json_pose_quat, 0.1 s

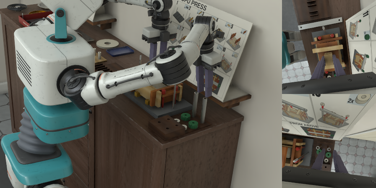R 518 -254 142, 15 1 -99, 9 -100 1, 32. L 452 -22 152, 0 1 -100, 100 6 0, 29. Base. Camera -438 -1458 913, 44 77 -46, 88 -48 5
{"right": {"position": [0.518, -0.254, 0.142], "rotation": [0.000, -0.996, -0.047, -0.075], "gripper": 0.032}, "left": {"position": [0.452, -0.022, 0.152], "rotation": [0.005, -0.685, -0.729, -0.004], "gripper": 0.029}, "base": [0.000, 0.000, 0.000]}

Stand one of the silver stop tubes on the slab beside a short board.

{"right": {"position": [0.517, -0.253, 0.142]}, "left": {"position": [0.454, -0.023, 0.138], "rotation": [0.000, -0.674, -0.739, -0.003], "gripper": 0.000}}
